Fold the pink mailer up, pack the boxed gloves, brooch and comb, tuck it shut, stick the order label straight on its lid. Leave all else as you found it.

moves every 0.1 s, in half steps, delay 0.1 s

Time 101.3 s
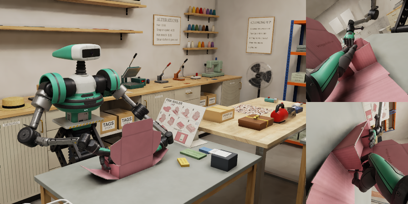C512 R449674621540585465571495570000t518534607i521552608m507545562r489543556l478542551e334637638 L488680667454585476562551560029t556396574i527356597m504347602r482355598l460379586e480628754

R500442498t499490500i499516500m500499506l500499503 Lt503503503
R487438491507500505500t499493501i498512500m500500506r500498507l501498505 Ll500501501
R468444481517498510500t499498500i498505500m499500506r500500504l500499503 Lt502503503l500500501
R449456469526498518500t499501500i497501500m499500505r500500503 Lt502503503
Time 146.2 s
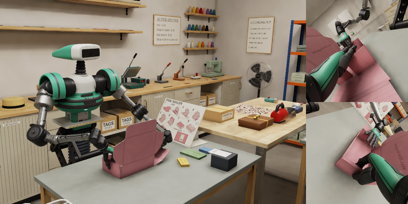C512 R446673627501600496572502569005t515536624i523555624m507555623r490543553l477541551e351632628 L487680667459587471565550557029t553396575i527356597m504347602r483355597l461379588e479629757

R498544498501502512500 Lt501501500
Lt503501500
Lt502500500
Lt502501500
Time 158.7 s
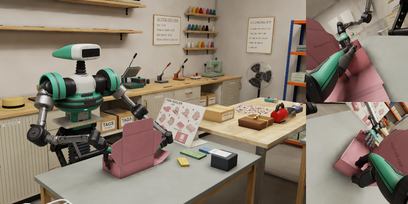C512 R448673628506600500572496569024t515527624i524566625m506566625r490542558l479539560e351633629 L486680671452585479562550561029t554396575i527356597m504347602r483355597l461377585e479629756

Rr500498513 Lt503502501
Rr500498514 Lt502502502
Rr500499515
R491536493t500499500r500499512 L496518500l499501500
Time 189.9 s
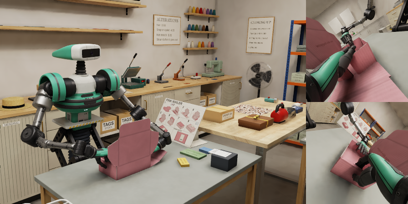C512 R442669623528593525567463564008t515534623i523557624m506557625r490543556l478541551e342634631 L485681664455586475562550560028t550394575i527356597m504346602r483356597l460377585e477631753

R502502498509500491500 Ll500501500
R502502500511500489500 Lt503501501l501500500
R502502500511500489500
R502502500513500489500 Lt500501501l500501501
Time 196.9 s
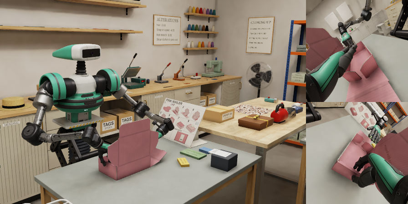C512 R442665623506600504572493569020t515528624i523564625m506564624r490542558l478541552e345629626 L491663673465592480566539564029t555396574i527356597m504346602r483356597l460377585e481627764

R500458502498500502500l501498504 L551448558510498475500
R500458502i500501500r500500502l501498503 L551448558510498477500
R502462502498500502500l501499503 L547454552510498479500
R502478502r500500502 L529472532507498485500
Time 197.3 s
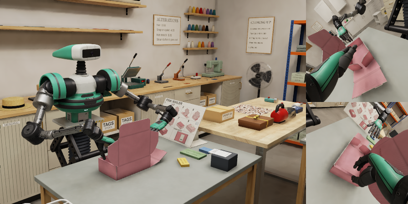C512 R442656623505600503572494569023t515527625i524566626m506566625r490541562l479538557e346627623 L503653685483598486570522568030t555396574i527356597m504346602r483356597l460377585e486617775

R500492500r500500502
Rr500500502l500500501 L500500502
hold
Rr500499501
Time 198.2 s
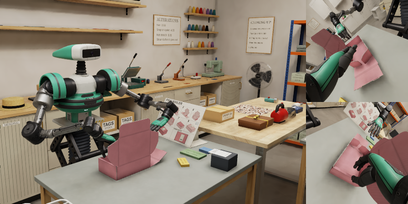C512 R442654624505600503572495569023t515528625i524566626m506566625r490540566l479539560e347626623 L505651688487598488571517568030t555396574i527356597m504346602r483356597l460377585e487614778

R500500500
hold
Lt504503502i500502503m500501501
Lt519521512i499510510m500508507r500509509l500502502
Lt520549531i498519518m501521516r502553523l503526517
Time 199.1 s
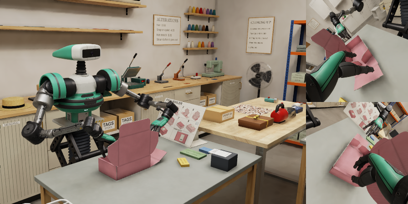C512 R442654624505600503572495569023t515528625i524566626m506566625r490540566l479539560e347626623 L505651688487598488571517568086t545487625i524390623m506383623r489457585l472456584e487614778

Lt483515497i500502501l504501486
Rt500502500i500499500 Lt494501500m500505500r500499495l501500496
R509500511500500502500t500506500i500495500m500496501 L485502491498500500500t497493500i500506501m500507500
R525502528498498504500i500495500 L466502481494498499500t498487500i500512501m500512500
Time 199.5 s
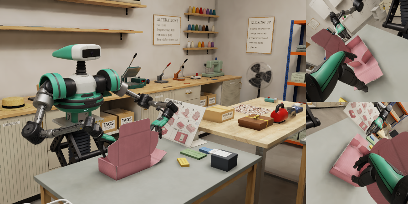C512 R442654624504600503572495569022t515529625i524565626m506565625r490540566l479539560e347626623 L505651688487598488571517568096t516509624i524394624m506394625r490460568l479461560e487614778

R536506539497498506500t500506500i500494500m500495500 L451504474492498499500t499489500i500512501m500512500
R536512539496498504500t500503500i500497500 L449504472492498497500t500489500i500512500m500512500
R529524532498498502500t500505498i500497499m500497499l500500499 L449504472492498497500t500489500i500512500m500512500
R520536524498500502500t500502500i500498500m500497500 L447504473492498497500t500495500i500511500m500512500
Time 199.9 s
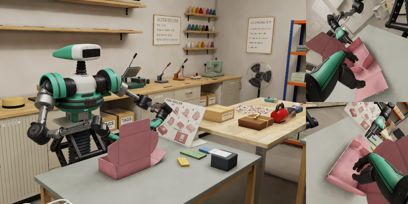C512 R449656631501600501571499570009t515535625i524559626m506560625r490540566l479539560e353627624 L496651682489598483570520568068t515493625i524411626m506410625r490459567l479461560e485616779

R516548517t500503499i500498499m500499499 L447504471492498499500t500496500i500504500m500505500
R513552513t501506498i499497499m500498499r500500498l501500499 L447504471490496499500t500499500m500500499
R511554511t500499500i500501500m500501500r500500501l501500500 L451508474490498499500t500493500i500502500m500502500r500500498l500500499
R509554511t500501500i500499500m500499500r499500500 L458514478492498499500t500499500i500502500r500500499
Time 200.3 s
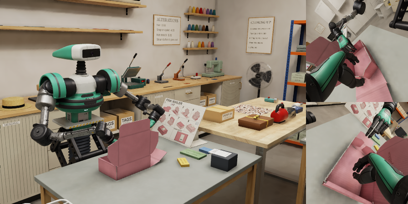C512 R452666634499600500571500570001t516540623i523556624m506558624r490540565l479539559e356630626 L485653676491597477569523569056t515488624i524418626m506417625r490459567l479461560e483619780

R507556507t500504499i500497499m500497499r500501498l500500498 L470528485t500495500i500503500m500503500
R505556506t501509497i499495498m500495498r500500497 L485542491498500498500t500502500i500501500m500501500l501500500
R500542502i499497499r500500497l501500497 L494538499
R500520500t499493502i501503502m500502502r500500502l500500502 L498520500i500499500
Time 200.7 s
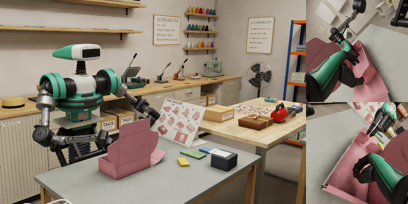C512 R454678636499600501571500570000t516544622i523554624m506554623r490540563l479539557e357633630 L480659673492596474569524568050t515485625i524420626m506420625r490460566l479461559e481623780

Rr500500502l500500502 Lt500501500
Rr500500502
Rt500498501r500500501l500500501
Rr500500501
hold
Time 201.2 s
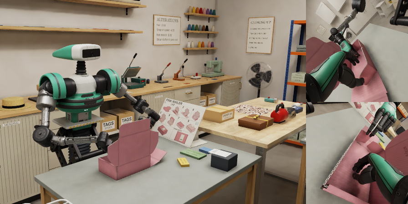C512 R454679636500600500571500570005t515537624i524557626m506557625r490540566l478539559e357633630 L480661673492596474569524568052t515487625i524420626m506420625r490460566l479461559e480623780

R500498500
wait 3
R500508500
R500522502
R500528502
R498528502
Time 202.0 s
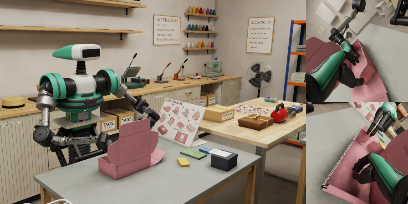C512 R454679636500600500572500570005t515536625i524556626m506557625r490540566l478539559e357633630 L480660673492596474569524568052t515487625i524420626m506420625r490460566l479461559e480623780

hold
Ri500501500
hold
Ri499502500
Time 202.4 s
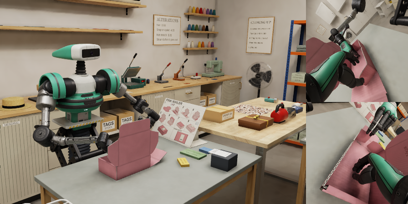C512 R454679636500600500572500570005t515536625i524556625m506557625r490540566l478539559e358633631 L479660674493596474569524568052t515487625i524420626m506420625r490460566l479461559e480623780

hold
Rt500501500 L502514498
R498524500 L504536496
R498520500i501501500m501500500 L500540482
R498518500 L499522462
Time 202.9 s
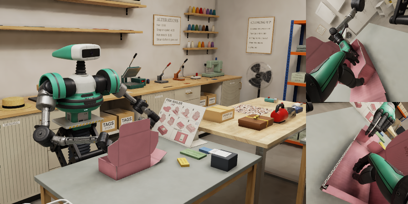C512 R454679636500600499572500570006t515536624i523557625m506557625r490540566l478539559e358633630 L479664673492596474569524568052t515487625i524420626m506420625r490460566l479461559e479624780

R498516502 L491506451
Rm500501500 L481500449e504508459
L470500455
R498516502t499501500i500499500 L462500461
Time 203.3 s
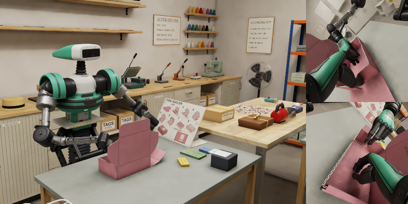C512 R454679636500600500572500570006t515536624i524558625m507557625r490540566l478539559e358633630 L477667665492596474569524568052t515487625i524420626m506420625r490460566l479461559e479628772

L459500472
L458500482
L467500489
Rt500502500 L478500496
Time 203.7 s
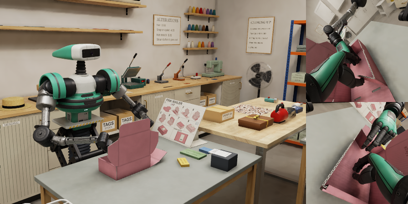C512 R454679636500600500572500570006t515536624i524557625m507557625r490540566l478539559e358633630 L469667659493596474569524568052t515487625i524420626m506420625r490460566l479461559e478630767

L504500502t500499500
L533500507
L550500516
L551502526
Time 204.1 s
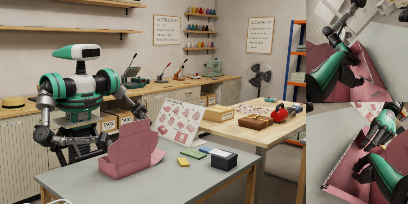C512 R454679636500600500572500570005t515537625i524557625m507557625r490540566l478539559e358633630 L469666659493596474569524568052t515487625i524420626m506420625r490460566l479461559e478630768

L543494534
L536478541
Rt499501499 L525454536
L514434523
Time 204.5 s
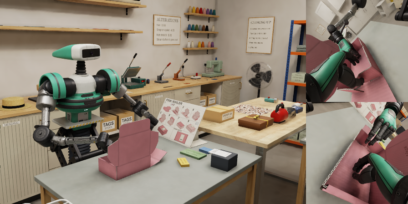C512 R454679636500600500572500570005t515537625i524557625m507557625r490540566l478539559e358633630 L478664666492596473569524568052t515487625i524420626m506420625r490460566l479461559e480626773

L522442498498498498500
L543472470493498495500
L556498455493498493500
Rt500503499m500498499 L556510453493496493500
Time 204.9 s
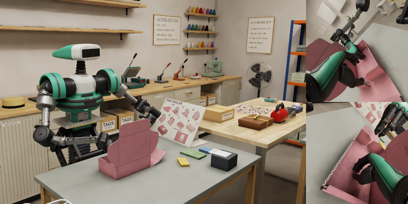C512 R454680636500600500572500570006t515536624i524556625m507557625r490540566l478539559e358633631 L483654666495596471569524568052t515487625i524420626m506420625r490460566l479461559e482623774

Rt501507498i499497499m499497499r500500498l501500498 L545522462493496493500
Rt501510497i499496499m499496498r500500497 L528536477495498494500
Rt501511497r500500497l501500497 L513550491498500496500
Rm500498499r500500497 L506556495
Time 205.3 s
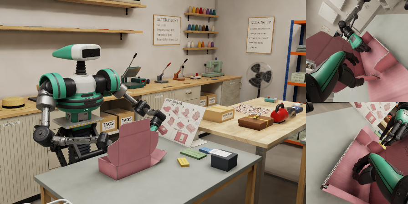C512 R454680636500600500572500570002t515537624i523554624m506554624r490540564l479539558e357633630 L492658658499594467569524568052t515487625i524420626m506420625r490460566l479461559e482625766

R500514502t501504499r500500497l501500498 L492546497
Rr500500497l500500498 L471522495
R498516502t500502500i500501501m500500501r500500497l500500498 L459504486
Rt500501500i500502501m500501501l500500498 L458500478
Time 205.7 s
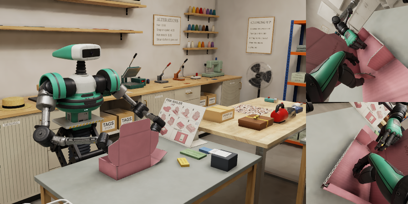C512 R454680636500600500572500570000t515542622i523552624m506553623r490540561l479539555e358633631 L490667657500594467569524568052t515487625i524420626m506420625r490460566l479461559e480628765

Rt500500501r500501499l500501499 L461500469
Rt500499501i501503501m500502501r500502500 L466500463
Rt500498501r499501501l500501501 L476500458
Rt500497501i501503501r500500502l500500502 L484500457
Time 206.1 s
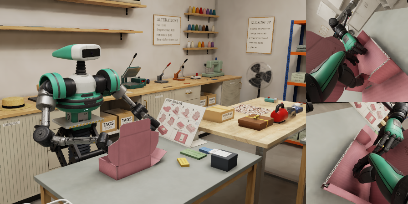C512 R454680636500600500572500570000t515542623i523553624m506554624r490541559l479540553e357633631 L482667652500594467569524568052t515487625i524420626m506420625r490460566l479461559e479630762

Rt500496501r500500503l500499503 L493500465
Rm500502501r500500503 L498500476
Rl501500502 L504500502
Ri501504501r500500502 L509500529
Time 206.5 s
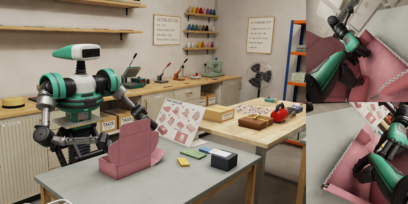C512 R454680636500600500572500570000t515542623i523553624m506554624r490541562l478540556e358633631 L479667645500594467569524568052t515487625i524420626m506420625r490460566l479461559e478631755

Rt500496501l500500501 L518502547e508490547
L528502548
Rr500499501l500499501 L538492541
Rt500497501i500503501 L543478532
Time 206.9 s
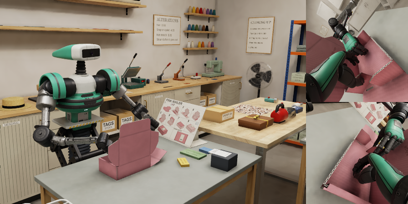C512 R454680636500600500572500570000t515542623i523553624m506554624r490541564l478540557e357634631 L483667652500594467569524568052t515487625i524420626m506420625r490460566l479461559e479629763

Rt500499501i500502501m500501500r500500499l501500499 L538452521
Rt500500501i500501501r500501498 L529426509
Rr500500497l500501498 L528430526505502506500
Rr500500497l500501498 L541458558513504511500
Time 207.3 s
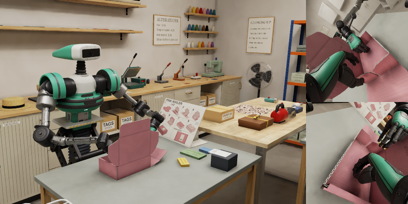C512 R454680636500600500572500570000t515542623i523553624m506555624r490541563l479539557e357634631 L490657658500594466569524568052t515487625i524420626m506420625r490460566l479461559e482625766

Rt500498500i500502500 L552482586519504514500
Rt500497501i501502501r500501500 L555488593522504516500
Rm501501501r500500501l500500501 L557492591519506514500
Rr500500502 L558498587517506512500
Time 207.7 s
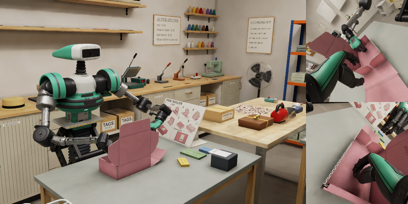C512 R454680636500600500572500570000t515542623i523553624m506555624r490541561l479540555e357634631 L499650674491597477569523569052t515487625i524420626m506420625r490460566l479461559e486619773

L564512583513504509500
Rt500497501i500503501l500499501 L569526578
L573536576
Rr500500501 L573538574
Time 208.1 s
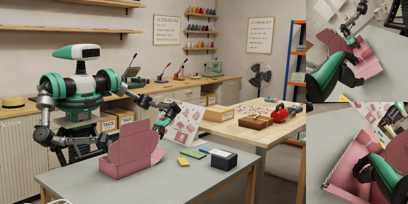C512 R454680636500600500572500570000t516542623i523553624m507555624r490541563l478540556e358634631 L512652691485598485570521569052t515487625i524420626m506420625r490460566l479461559e487615777

Rt500496501l501500501 L555528553
Rr500500501 L526514524
Ri501504501r500500501
Rm500502501l500500501
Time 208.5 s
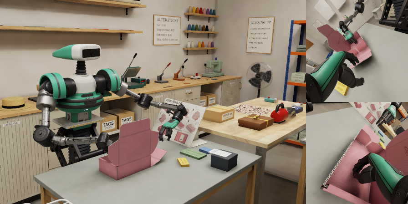C512 R454680636500600500572500570000t515541623i523553624m507555624r490541564l479539558e357634631 L522658702484598485569522569052t515487625i524420626m506420625r490460566l479461559e488614778

hold
hold
hold
L504502498
hold
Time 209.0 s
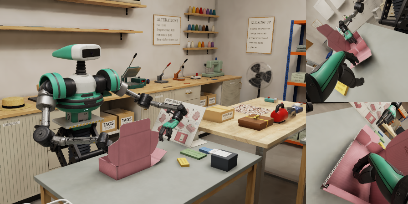C512 R454680636500600500572500570000t515541623i523553624m506555624r490541564l479539558e357634631 L522658702485598485570521569052t515487625i524420626m506420625r490460566l479461559e488614778

Rt500497501
L502500498
Ri501503501
L502506500
L500528502500500502500e500502500
Rl500500499 L500550502498500502500
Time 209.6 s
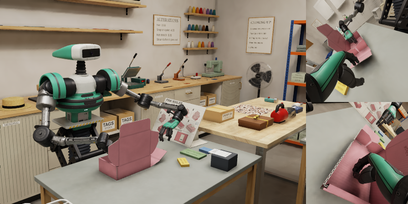C512 R454680636500600500572500570000t515541623i523553624m506555624r490541564l479539558e357634631 L523658702485598485570521569052t515487625i524420626m506420625r490460566l479461559e488614777

L500560502496500502500
L498562500496500502500
L493560495498500504500
L489552487496500504500
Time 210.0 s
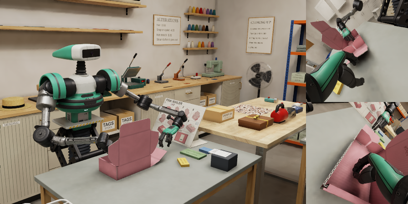C512 R454680636500600500572500570000t515541623i523553624m506555624r490541564l479539558e357634631 L522670703483597483569524568052t515487625i524420626m506420625r490460566l479461559e487617775

Rr500500499 L482530482493500507500
L480506478491500509500
L480482478485498515500
L478472476480498522500m500498500
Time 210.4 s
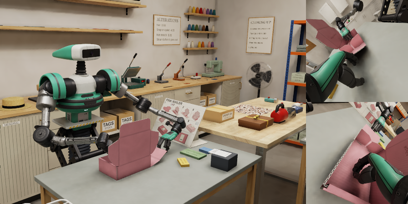C512 R454680636500600500572500570000t515541623i523553624m506555624r491541564l479539558e357634631 L519676699478595479568531567051t515487625i524420626m506421625r490460566l479461559e485621772

L476462474478500522500
L473456468480500520500
L464452461485500515500
L458454456489500513500
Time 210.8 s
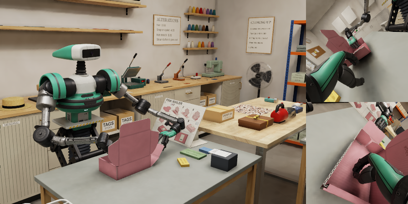C512 R454680636500600500572500570000t515541623i523553624m506555624r491541563l479539557e357634631 L513668694465587465562550561052t515487625i524420626m506420625r490460566l479461559e483623771

L453462452491500511500e492508503
L451474448493500509500
L449486446494500505500
L449498446494500505500
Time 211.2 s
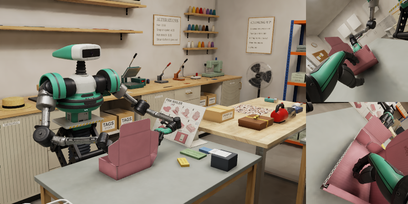C512 R454680636500600500572500570000t515541623i523553624m506555624r491541563l479539557e357634631 L503660684458581460558558557052t515487625i524420626m506420625r490460566l479461559e481625772

L456510454
L460514457
L460508457502500498500
Rt500498501i500502501m500501500 L458502456505500493500
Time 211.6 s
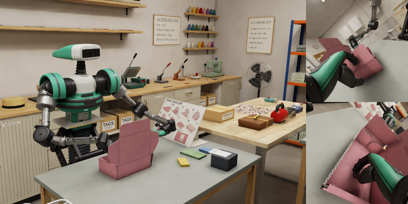C512 R454680636500600500572500570000t515541623i523553624m506555624r491541563l479539557e357634631 L493660674457580458556561556052t515487625i523420626m506419625r490460566l479461559e478629769

L460500457513500487500
L460500457518500482500e511488493
L469502467518500480500i501496500
L480504478516500482500
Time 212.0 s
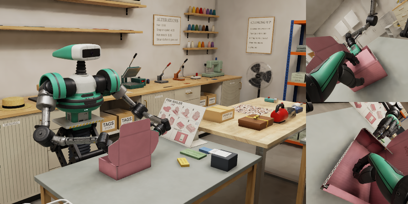C512 R454680636500600500572500570000t515541623i523553624m506556624r491541563l479539557e358634631 L485660666463586464561551560051t515487625i523421625m506421624r490460566l479461559e479629767

L484504483517500484500i500500499m500498501
Rt500497501 L487502485515500487500i500501500
Ri501503501 L493502491509500491500
hold
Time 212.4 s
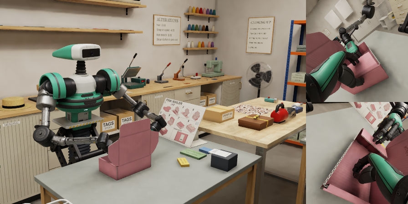C512 R454680636500600500572500570000t515541623i523553624m506556624r491541563l479539557e358633631 L481661662474593475566536566052t515486625i524420625m506420625r490460566l479461559e481627765

Lm500498501
hold
L502504498t500497500i500503500m500502501
L502512498504500496500t500491500i500509500m500509500
Rt500498501 L502520498505500493500t500496500i500512500m500512500
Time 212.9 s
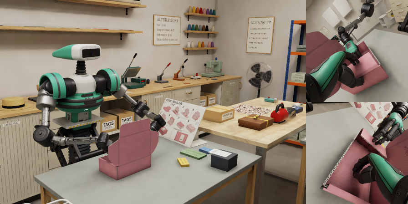C512 R454680636500600500572500570000t515541623i523553624m506556624r491541563l479539557e358633631 L481661662475594476567535566051t515486625i524421625m506419626r490460566l479461559e481626764

Ri500502501 L504520500506500495500t500501500i500512500m500513499
L504518502506500497500i500505500m500512499
L506516503506500495500t500497500i499500500m500501499
Rt500497501 L506514503t500490499i499501499m500501498r500500499l500500499
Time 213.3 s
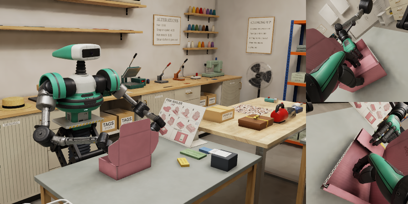C512 R454680636500600500572500570000t515542623i523553624m506556624r491541563l479539557e358633631 L482664662478595479568530567039t515486625i524433625m506431626r490460566l479461559e482626764

Ri501503501 L506512503504500498500r500500497l500499498
Rm500501501 L506512503504500496500t500492499i500505499m500504499
Rt500496501r500500501 L506512503504500496500r500500497l500499498
Rl500500501 L506514503504500496500m500505499
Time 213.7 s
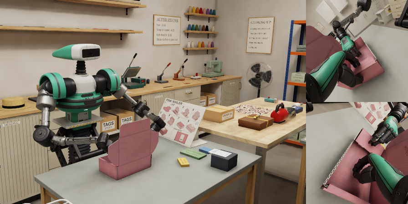C512 R454680636500600500572500570000t515541623i523553624m506556624r491541563l479539557e358633631 L483666663481596482569527568034t515480624i524431625m506430625r490459563l479460557e482626764

L506512503504500498500
L506510503504500498500r500499499l501500499
Rt500498501 L506508501504500496500t500498500m500502500
Ri500502501m500500501l501500499 L504508502504500496500i499504499
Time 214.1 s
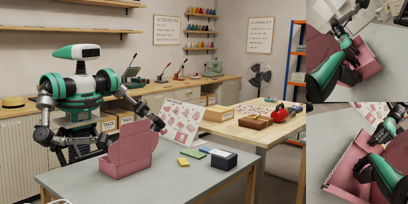C512 R454680636501600500572499570000t515541623i523553624m506556624r491541564l478539558e357634631 L483668664483597484569524568029t515476624i524433625m506432624r490459562l478460556e482626764

Rr499500499
hold
Rt500497501i501503501m500501500r500500499
L504502500
